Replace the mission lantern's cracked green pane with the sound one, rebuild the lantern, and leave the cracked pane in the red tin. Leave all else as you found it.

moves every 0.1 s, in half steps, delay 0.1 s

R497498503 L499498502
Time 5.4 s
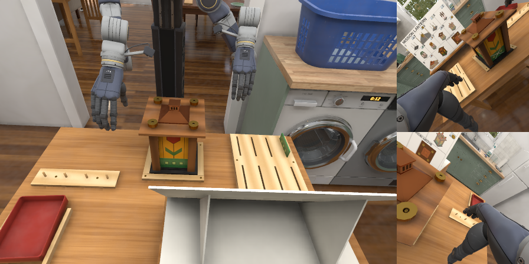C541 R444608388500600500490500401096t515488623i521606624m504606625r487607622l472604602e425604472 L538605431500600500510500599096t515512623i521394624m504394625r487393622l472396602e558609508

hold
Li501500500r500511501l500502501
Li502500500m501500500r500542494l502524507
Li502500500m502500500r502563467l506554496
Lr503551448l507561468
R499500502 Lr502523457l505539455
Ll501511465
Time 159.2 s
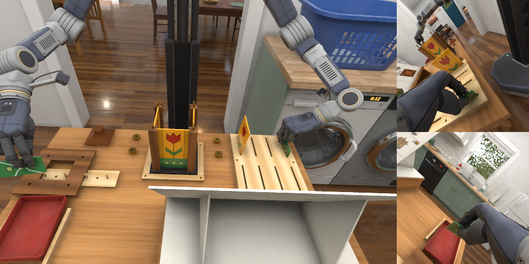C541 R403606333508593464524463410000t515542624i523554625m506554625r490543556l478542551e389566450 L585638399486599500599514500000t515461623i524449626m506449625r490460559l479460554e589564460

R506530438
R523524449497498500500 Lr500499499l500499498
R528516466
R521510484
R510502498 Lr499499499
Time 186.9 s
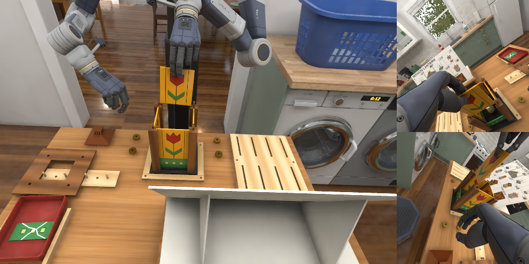C541 R438614404500600500594500466012t515533625i523560625m506560625r490540566l479539560e390571483 L488575396495598479501521598000t515458624i524446626m506446625r490458556l478459551e552578444

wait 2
L503500503502498501500
L503502503
L500504503500498500500
L500504503
L500504503
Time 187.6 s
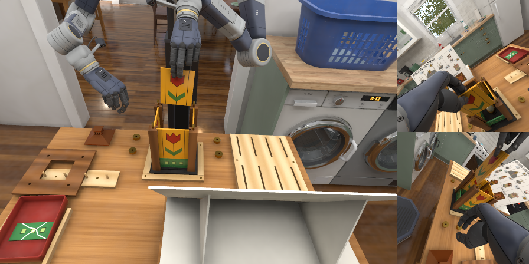C541 R438614404500600500594500466012t515533625i523560625m506560625r490540566l479539560e390571483 L488576396495598480500520598000t515458624i524446626m506446625r490458556l478459551e552578444

L503502503
L503502503
L503500503
L500502503500500497500
L497502503499500494500
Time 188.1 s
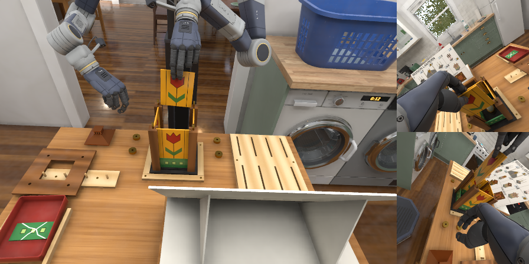C541 R438614404500600500594500466012t515533625i523560625m506560625r490540566l479539560e390571483 L488576396496598480499520598000t515458624i524446626m506446625r490458556l478459551e552578445

L493504502501500493500
L493504502501500493500
hold
L500500503
hold
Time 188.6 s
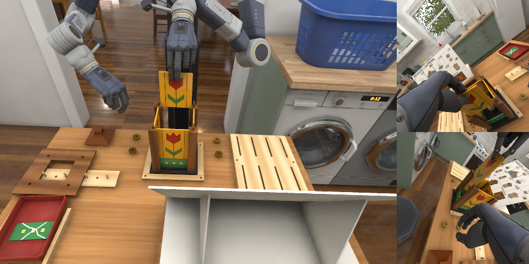C541 R438614404500600500594500466012t515533625i523560625m506560625r490540566l479539560e390571483 L487578396501598480500520598000t515458624i524446626m506446625r490458556l478459551e550577442

hold
R491500495500508500500t500496500i500504500m500504500 L503512503e508504509
R482502488500518500500t500488500i500512500m500512500 L502526501e512508523
R471506482500526500500t500480500i500520500m500520500 L502538501e514512537
R464506478498532499500t500480500i500519500m500520500 L502546504e514516547
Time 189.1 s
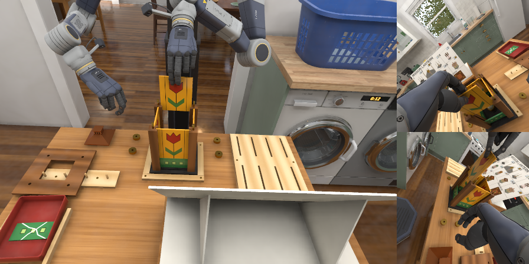C541 R434614402500600500589500454035t515522625i523572625m506572625r490540566l479539560e392571485 L487583396501598480501520598000t515458624i524446626m506446625r490458556l478459551e552579447

R460506476497536500500 L502554504e511516553
R462506474499538502500 L500558503e511514553
R462508474500536500500 L502560501e515508543
R460508473500536500500 L502558501e520502526
R460506473500536500500 L502546501e520498511
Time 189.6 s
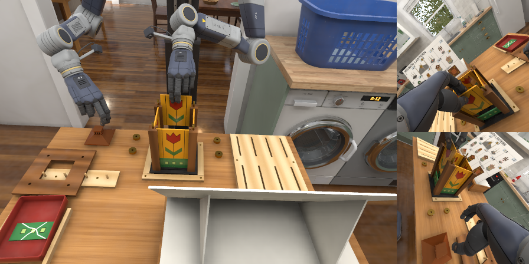C541 R422617394501600500568499426060t515509625i523584625m506585625r490540566l479539560e396574487 L487600396501598480501520598000t515458624i524446626m506446625r490458556l478459551e556582459

R462506474499536502500 L502532504e514498501
R462506474499536502500 L503522503e511498499
R460506476500536500500 L503518503t505464480i495521490m498520488
R460508476500536500500 L502510501t501487495i498507497m499507496
R462508474499536502500 Lt500501500i500499500m500499500
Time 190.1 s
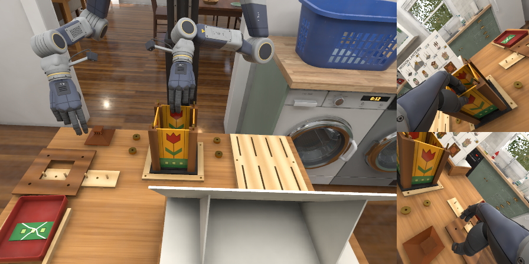C541 R411619386501600500538500408061t515509625i523584625m506585625r490540566l479539560e401577486 L487606396501598480501520598000t515459624i524446626m506446625r490458556l478459551e559581459

R462506474499536502500 Lt500502500i500498500m500498500
R462506474500536500500 Lt500502500i500497500m500497500
R463514476500534500500 Lt500503499i500496499m500496499
R468526479499530502500 Lt500508500i500493500m500493500r500500503l500500503
R477544487499522502500 Li500496500m500496500r500501504l500501503
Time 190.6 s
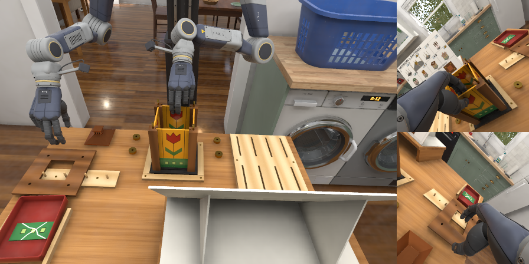C541 R400623379501600500506500400061t515509625i523584625m506585625r490540566l479539560e405579482 L487606396501598480501520598009t514464624i524440625m506440625r490458557l478459552e559581459

R486558492499514502500 Lt500504500r500502507l501502506
R495556496 Lr500501504l500501503
R500544500 Lr500500503l500500503
R500524503 Lr500500502l500500502
R500508503 Lt500500501
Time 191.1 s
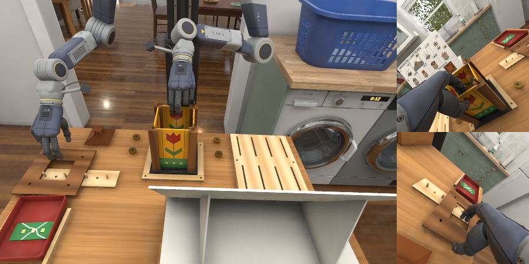C541 R398636378500600500500500400061t515509625i523584625m506585625r490540566l479539560e409581480 L487606396501598480501520598015t515468624i524438626m506438625r490459563l478460557e559581459

Lr500500502
Lr500500502l501500501
hold
hold
Ll500501501
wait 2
R503514503 L499476502
R503528503 L499452502
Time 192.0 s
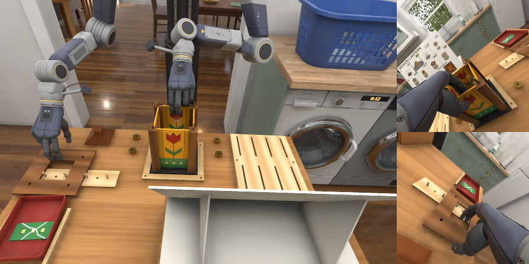C541 R398637377500600499500499400061t515509625i523584625m506585625r490540566l479539560e409581480 L487606396501598480500520598015t515468625i524438626m506438625r490459566l479461560e558582460

R502532504e495498496 L502432504500502500500
R500528503t500503500i500496500m500496500 L506426502500506500500
R500516503t500504500i500495500m500495500 L510448500503516500500
Ri500495500m500495500 L518474499504526498500
Rt500504500i500495500m500495500 L521490499504532498500
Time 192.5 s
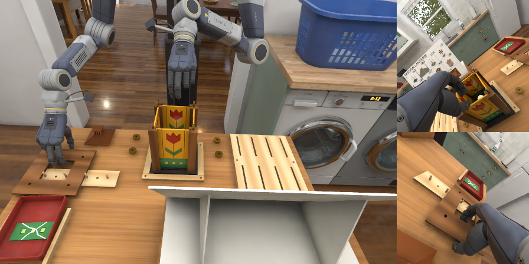C541 R398644378500600499500499400054t515512625i523580625m506581625r490540566l479539560e408581480 L488590396499598482509518598015t515468625i524438626m506438625r490459566l479461560e556582458

Ri500495500m500495500 L524496499505534497500
Rt500504500i500499500m500495500 L523498500505534497500
Rt500499500i500501500m500495500 L521498499505532497500
Rt501507499i500497500m500497499l500500499 L521498499505532497500
Rt502522496i499488498m500490497r500501498l500501498 L523498500504534498500
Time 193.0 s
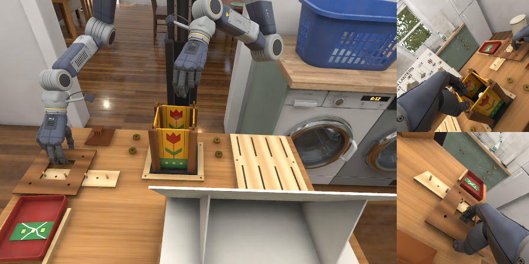C541 R398644378500600499500499400049t515513625i523577625m506576626r490540566l479539560e409581480 L494589395498599487540513591015t515468625i524438626m506438625r490459566l479461560e570576457

Rt503537490i499482496m500484494r500500497l501500497 L523496500504534498500
R502498501t503539488i499481496m500482494r500500497l501501497 L521496499505534497500
Rt503540487i498479495m499480493r500500497 L521498499505534497500
Rr500500497l501500498 L521498499505534497500
Rr500500497l500500498 L523498500505532497500
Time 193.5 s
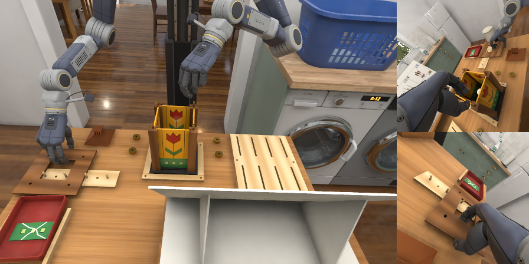C541 R398644378500600499500499400044t515516624i524575625m506575625r490540562l479540556e409581480 L500589395498600492568507573015t515468625i524438626m506438625r490459566l479461560e583567453

Rr500500497l500500498 L529498503504532498500t500504500i500497500m500497500e542460490
L545498505504530498500t500509500i500492500m500492500
Rr500501497l500501498 L562500509504526498500
L580502513506524499500
L593502516504522498500
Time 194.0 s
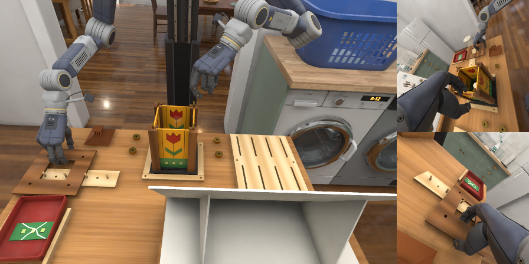C541 R399644378500600499500499400044t515517624i523575625m505575625r490541558l479540553e409581480 L512589396499600497586503551030t514476625i524431626m506431625r490459566l479461560e596557458

Rr499501499l500501498 L594502517504520498500
L589504517504520498500
L571502511501516498500
Ri499478495r500502499 L548500508501510498500
L523500506
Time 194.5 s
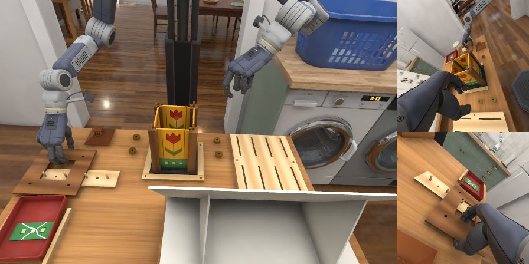C541 R399644378500600499500499400044t515517624i523575625m505575625r490542556l478541551e408581480 L535589399499600499593501535031t514476625i524430626m506430625r490459566l479461560e601552470

L506500502501502498500
hold
hold
R500488503 L500500503
R500476503
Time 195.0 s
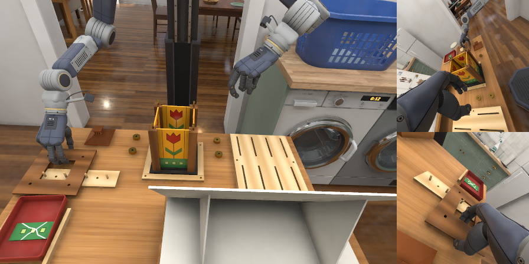C541 R399644378500600499500499400044t515516624i524575626m505575625r490543556l478542551e409581480 L537590399500600500594500534031t514476625i524430626m506430625r490459566l479461560e602551470

R499468502
R499466502
R500466503
R502468501
R502480501
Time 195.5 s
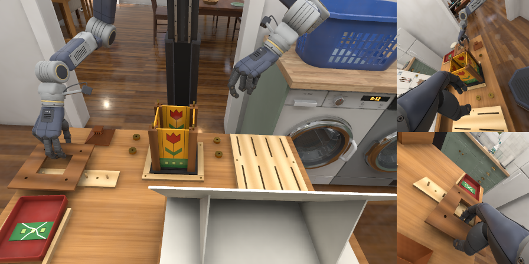C541 R399635378500600500500500400044t515516624i524575626m505575625r490543556l478542551e409581481 L537590399500600500594500534031t514476625i524430626m506430625r490459566l479461560e602551470

hold
R499498502
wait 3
R499498502
hold
R499498502
hold
hold
R500476503
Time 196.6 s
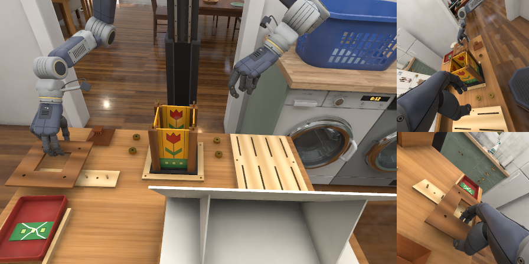C541 R398634378500600500500500400044t515516624i524575626m505575625r490543556l478542551e408581481 L537590399500600500594500534031t514476625i524430626m506430625r490459566l479461560e602551470

R502450504
R511428509e492496504
R526416513e495498503
R543416519e509502505
R556420527500502497500e522506505
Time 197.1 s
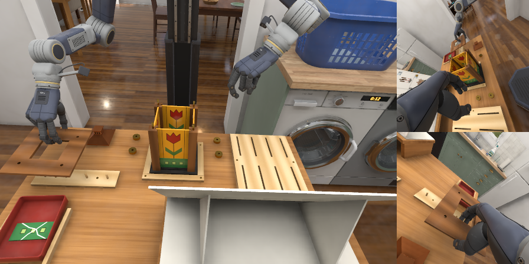C541 R402617379500600499500499400044t515516624i524575626m505575625r490543556l478542551e408581482 L537590399500600500594500534031t514476625i524430626m506430625r490459566l479461560e602551470

R561422529
R566426530
R570432528
R574440526500500497500
R580452526
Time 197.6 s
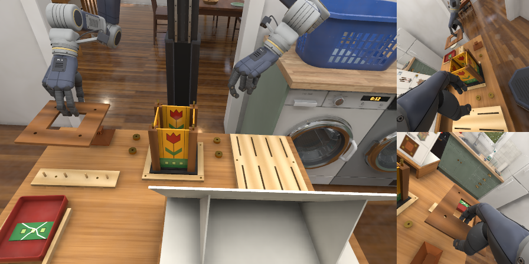C541 R420597387501600499499499400044t515516624i524575626m506575625r490543556l478542551e415583481 L537590399500600500594500534031t514476625i524430626m506430625r490459566l479461560e602551470

R584464524
R591476522t505540487i497478494m500480494
R596486518
R599494518
R600500516
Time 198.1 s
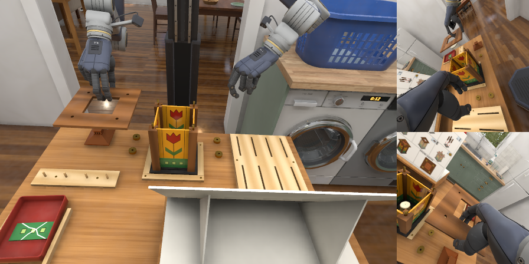C541 R445590392502600499498499400044t515516625i523575626m506575625r490543556l478542551e426585478 L537590399500600500594500534031t514476625i524430626m506430625r490459566l479461560e602551470

R601500515e611500518
R603500516e591492517
R598498515
R597500517
R587502513
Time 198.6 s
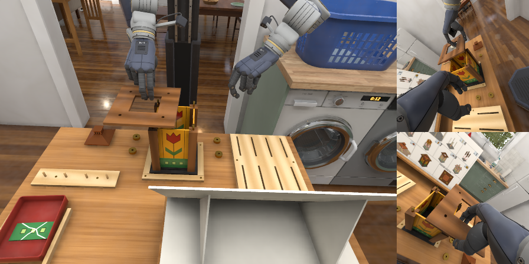C541 R474590396502600499499499400044t516516625i523575626m506575626r490543556l478542551e452583483 L537590399500600500594500534031t514476625i524430626m506430625r490459566l479461560e602551470

R571504511e537490509
R542512508498500499500
R515520504
R500516503
hold
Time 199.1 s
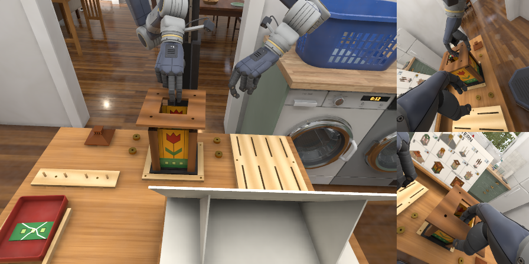C541 R488594397502600499498499400044t516516625i523575626m506575626r490543556l478542551e455582484 L537590399500600500594500534031t514476625i524430626m506430625r490459566l479461560e602551470

Rt502540487m500480493
hold
R499498502
R499500502499498502500
hold
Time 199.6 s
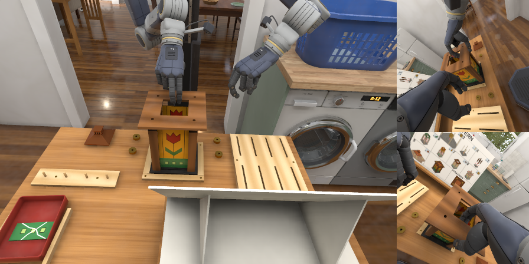C541 R488594397502600499499499400044t514516624i523575626m507575626r490543556l478542551e454582484 L537590399500600500594500534031t514476625i524430626m506430625r490459566l479461560e602551470

R496502502499498502500
R497502503497496503500
R497504503
R499506502
R499508502
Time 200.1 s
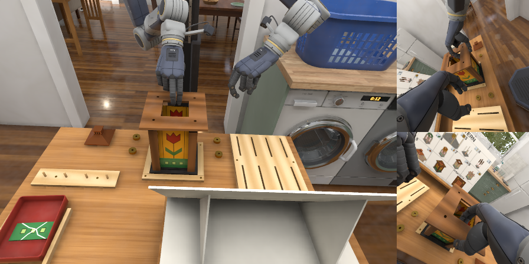C541 R487595397500600498501498400044t514516624i523575626m507575626r490543556l478542551e453582484 L537590399500600500594500534031t514476625i524430626m506430625r490459566l479461560e602551470

R497508503
R497508503
hold
Rt505540487
hold
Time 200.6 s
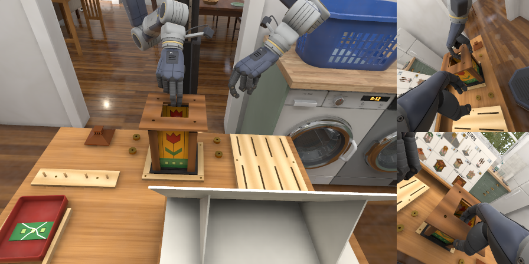C541 R488597397500600497501497400044t515516625i523574625m507575625r490543556l478542551e451583484 L537590399500600500594500534031t514476625i524430626m506430625r490459566l479461560e602551470

R497498503
R499494502
R499488502
R497484503
R497484503500500500500
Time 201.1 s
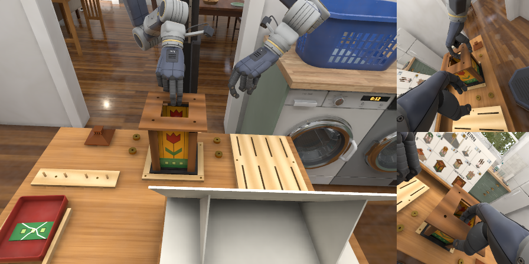C541 R488595397500600498501498400044t515516625i523575625m507575625r490543556l478542551e453582484 L537590399500600500594500534031t514476625i524430626m506430625r490459566l479461560e602551470

hold
R499494502
hold
hold
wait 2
R496500502
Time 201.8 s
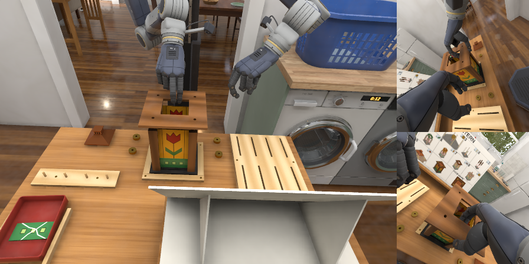C541 R488594397500600498501498400044t515516625i523575625m507575625r490543556l478542551e455582484 L537590399500600500594500534031t514476625i524430626m506430625r490459566l479461560e602551470

hold
R497498503
hold
R497498503
hold
R497500503
R496504502500502500500
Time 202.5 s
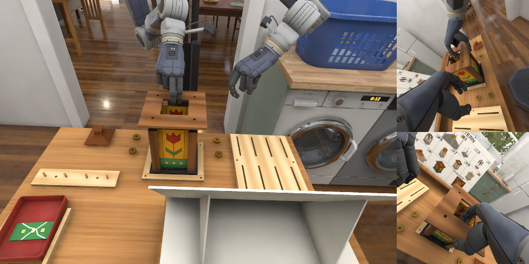C541 R487594397500600498501498400044t515516625i523575625m507575625r490543556l478542551e454582484 L537590399500600500594500534031t514476625i524430626m506430625r490459566l479461560e602551470

R497508500
R499508502500502500500
R497508503
R497508503
R499506502
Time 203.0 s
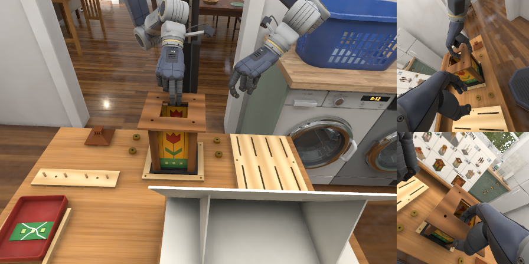C541 R487596397499600499500499400044t515516625i523575625m507575625r490543556l478542551e452582484 L537590399500600500594500534031t514476625i524430626m506430625r490459566l479461560e602551470

hold
hold
hold
R497504503
R497512503
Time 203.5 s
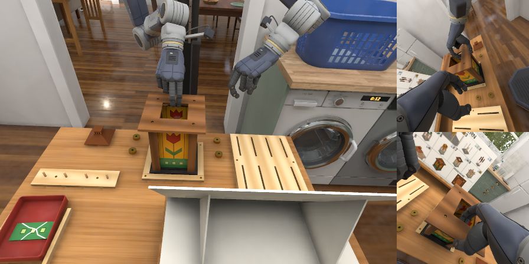C541 R487598397499600499500499400044t515516625i523575625m507575625r490543556l478542551e452582484 L537590399500600500594500534031t514476625i524430626m506430625r490459566l479461560e602551470

R497514503
R499512502500500500500t502531492i499484496m499485495e487504494
R499506502t501511499i500494499m500495499
Rt500499500i500501500m500501500
Rt500498500i499502500m500502500
